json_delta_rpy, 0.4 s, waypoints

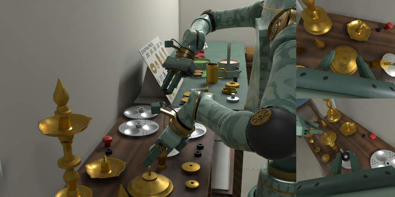R 412 -10 221, 36 61 -71, 86 -51 -1, 21. L 404 273 115, 64 -5 -77, -8 -100 0, 60. Base. Camera 186 1117 593, 24 -91 -33, -97 -24 -4

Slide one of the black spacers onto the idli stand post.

{"right": {"position": {"x": 2.6, "y": 28.2, "z": -5.5}, "grip": 0.11}, "base": {"forward": -0.1, "left": -0.1, "turn_left": 0.0}}
